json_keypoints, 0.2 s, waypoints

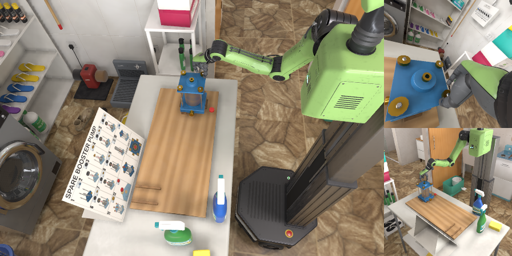R 533 -332 209, 0 0 -100, 82 -58 0, 25, tips 17 17 125, 15 71 125, 7 44 74, -10 40 66. Base. Camera 340 591 1169, 15 -52 -84, -98 -18 -7
{"arm": {"points": [533.4, -331.6, 328.6, 514.7, -318.6, 208.6, 551.8, -344.8, 208.6], "thumb": [16.6, 17.0, 124.9], "index": [15.1, 71.4, 125.3], "middle": [6.7, 43.5, 73.9], "ring": [-9.8, 40.1, 65.7]}, "base": [0.0, 0.0, 0.000]}

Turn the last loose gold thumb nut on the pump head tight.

{"arm": {"points": [519.6, -330.9, 328.3, 504.1, -320.1, 208.3, 534.7, -342.0, 208.3], "thumb": [17.4, 24.3, 123.8], "index": [15.0, 70.7, 125.2], "middle": [6.7, 43.6, 74.1], "ring": [-9.8, 40.4, 65.7]}, "base": [0.2, 0.0, -0.001]}
